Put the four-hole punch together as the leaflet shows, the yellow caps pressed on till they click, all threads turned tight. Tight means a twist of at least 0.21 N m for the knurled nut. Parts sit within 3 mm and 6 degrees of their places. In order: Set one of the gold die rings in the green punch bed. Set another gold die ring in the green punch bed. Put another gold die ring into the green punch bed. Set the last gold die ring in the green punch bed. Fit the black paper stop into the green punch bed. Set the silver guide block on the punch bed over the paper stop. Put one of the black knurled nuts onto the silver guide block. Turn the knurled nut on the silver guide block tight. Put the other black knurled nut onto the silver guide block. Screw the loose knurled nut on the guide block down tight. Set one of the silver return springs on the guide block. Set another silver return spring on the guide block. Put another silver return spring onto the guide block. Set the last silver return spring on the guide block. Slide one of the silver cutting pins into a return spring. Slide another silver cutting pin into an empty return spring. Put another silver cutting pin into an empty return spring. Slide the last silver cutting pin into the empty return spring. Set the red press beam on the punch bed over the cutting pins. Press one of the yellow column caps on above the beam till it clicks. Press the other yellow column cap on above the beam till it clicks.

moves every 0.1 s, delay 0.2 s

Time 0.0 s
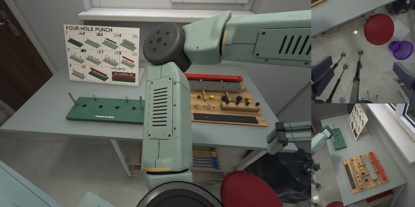C547 R580574273500600500590500457120e508539321

hold
B505498502
B516494507
B531489513
B543485518
B550483520
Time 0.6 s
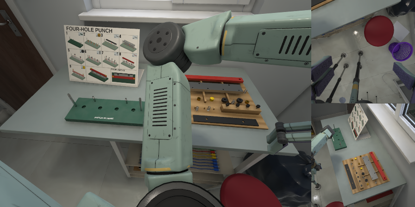C547 R580574273500600500590500457120e509539322

B549483520
B540486517
B528490512
B511496505
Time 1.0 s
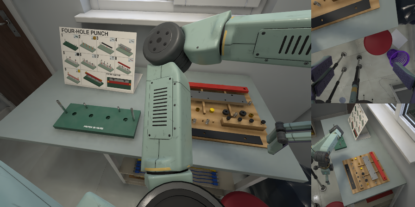C547 R580574273500600500590500457120e508539321

hold
hold
hold
hold
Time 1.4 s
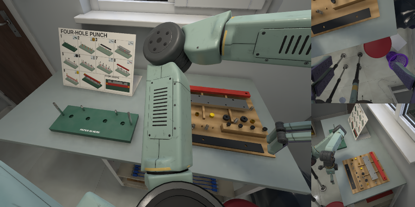C547 R580574273500600500590500457120e509539322

hold
hold
R500492501
R498484504500499500460
R493482515500494500460
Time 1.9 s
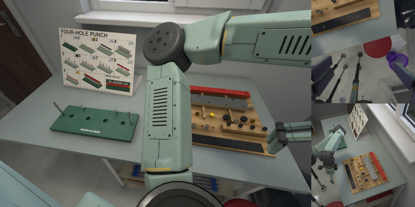C547 R580574273500600500590500457120e508538321

R488485528500488500460
R484490536500485500460
R482493539500483500460
R482496540500482501460
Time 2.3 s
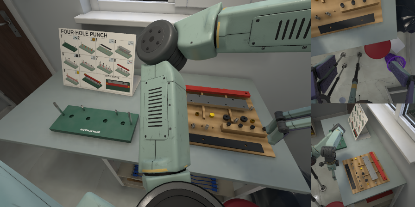C547 R576566281500600500595500468102e500538321

R483498541500481501460
R482499540501482500460
R482499540501482500460e474502494
R482501541501482500500e476501493
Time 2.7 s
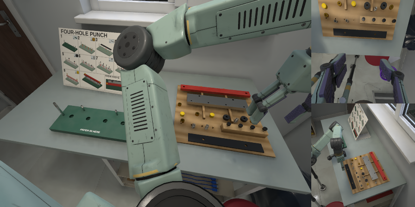C547 R567565301500600499600500498060e487541320

R482503541501482501500
R482507541500482501500
R483511540500482500500
R484517536501482500500
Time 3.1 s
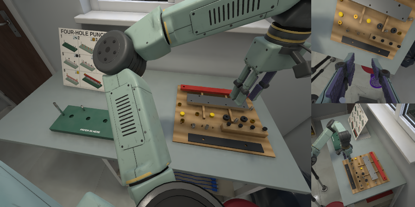C547 R561566317500600499598500522030e478543317

R485523533501482500500e482501492
R487530530501482500500e481496489
R488534527501481500500e484502493
R491537520501482500500e488509498
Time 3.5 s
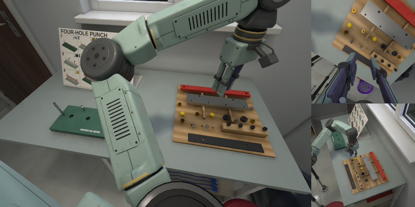C547 R554574333500600499588500548030e470544315

R493540516501482500500
R495542512500482500500
R497542508500482500500
R498543505501482500500
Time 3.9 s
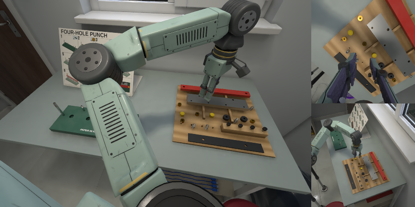C547 R550591341500600500571501570030e465549315

R498541504501484500500
R499532502500489499500
R500522500500495499500
R500511499
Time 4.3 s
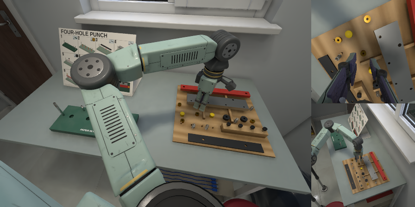C547 R549610344499600499551501586030e463555316

hold
hold
hold
hold
R500506500500499500500
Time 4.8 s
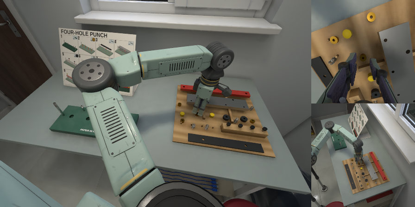C547 R549614343500600500549500587030e463557316

R500512500
R500514500
R500512500
R500508500
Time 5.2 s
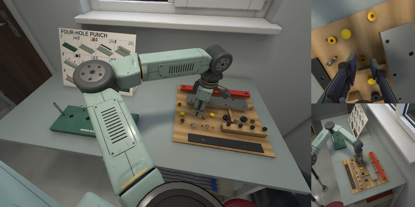C547 R549618343500600500548500588030e463558316

R500505500
hold
R500501500
R500500500500500500479
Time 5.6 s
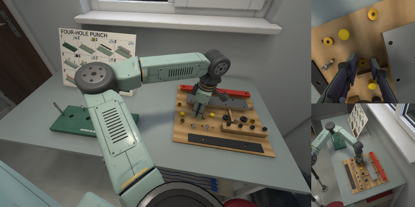C547 R549620344500600500548500588030e463560316

hold
hold
hold
hold
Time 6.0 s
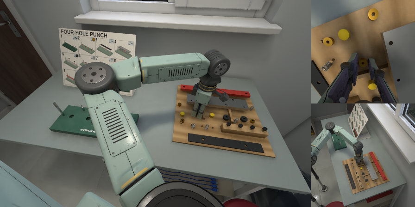C547 R549620344500600500548500588016e463560316

hold
hold
hold
hold
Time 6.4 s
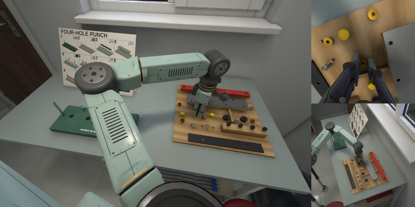C547 R549620344500600500548500588015e463560316

hold
R500490500
R499479500
R494466499500498501500
R489457498500497501500
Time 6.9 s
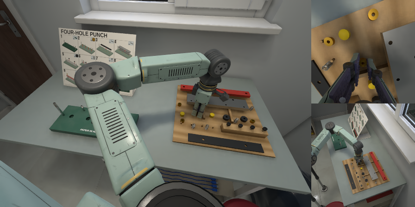C547 R549618343500600500548500588015e462558316

R480455496500496500500
R471459495500495500500
R462467494500495500500
R456474492499496500500
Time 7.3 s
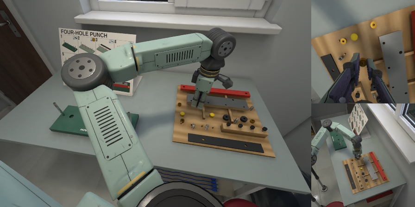C547 R542600342500600500544500590015e457549309

R452482492499496501500
R449488491500496501500
R449494491500496501500
R447497490499495501500
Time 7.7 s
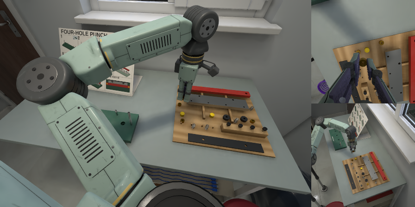C547 R520589339500600501537499593015e443548295

R447499491499495500500e473501457
R447500491499496500500e476495452
R448500490500496501500e480500457
R449500491500496501500e483505461
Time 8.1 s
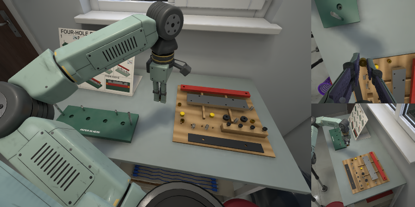C547 R500587335501600500531500595015e431549277

R448500491499495501500e488495457
R451501492499495500500e491495460
R461503493500497501500
R471509495500497501500
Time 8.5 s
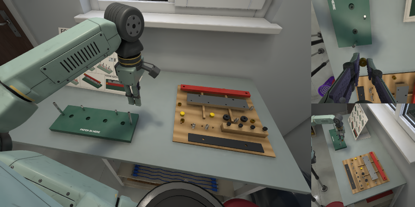C547 R477587331500600500525500597015e425549259

R482524497500497501500
R491539499500496500500
R496546500500496500500
R498546499500496500500
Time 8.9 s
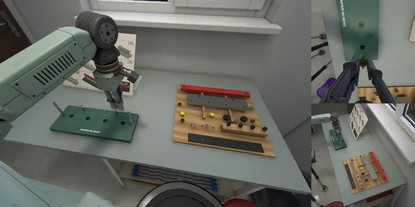C547 R466595329500600500520500598015e422555253

R500534499
R500522500
R500511500
hold
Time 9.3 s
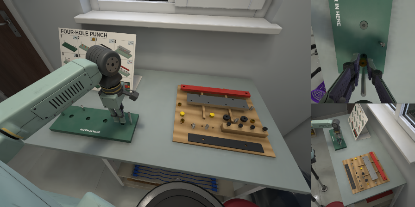C547 R465612329500600500516500599015e420563252

hold
hold
R500500501
R500502501
R500504501
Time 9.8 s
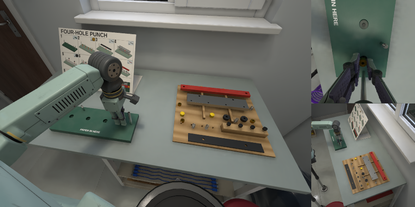C547 R465614329500600500516500599015e420563252

R500504501
R500503500
R500503500
R500504500
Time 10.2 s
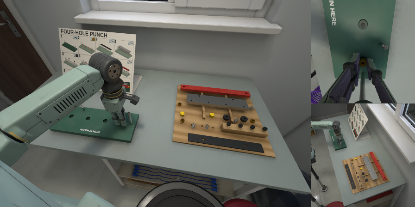C547 R465615329500600500516500599015e419564252

R500504500
R500503500
hold
hold
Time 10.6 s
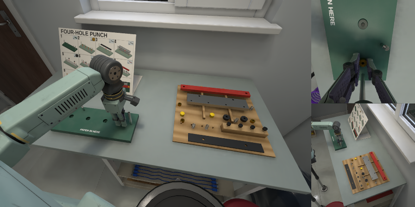C547 R465617329500600500516500599015e419565252

hold
R500500500501500500511
hold
hold
hold
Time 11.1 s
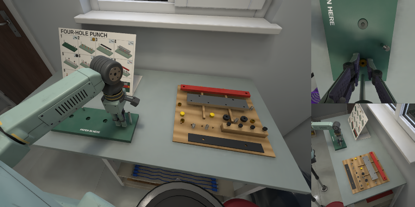C547 R465617329500600501516499599018e419565252

hold
hold
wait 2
R500490500
R500477500500500500503
